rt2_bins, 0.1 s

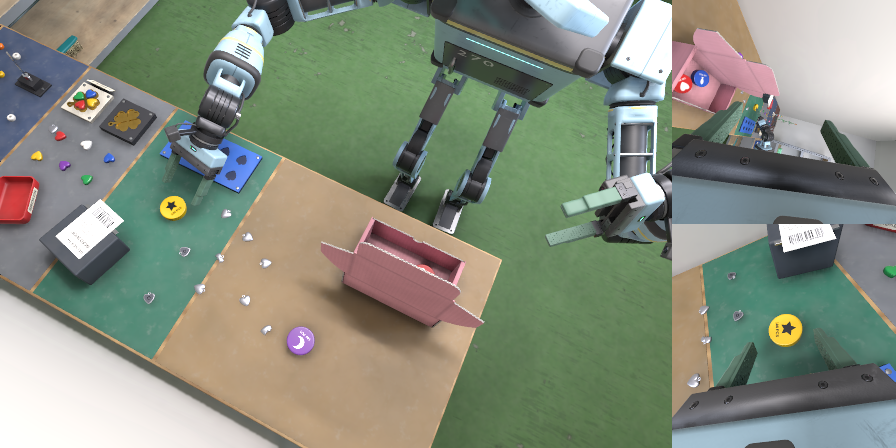R 693 -513 50, 73 -15 -67, -20 -98 0, 80. L 576 184 359, 62 -75 -25, 11 -23 97, 110. Base. Camera 994 -30 1003, -37 -13 -92, -44 89 5

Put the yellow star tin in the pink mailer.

0 134 126 122 128 128 128 69 128 128 128 128 128 128 0 128 128 128
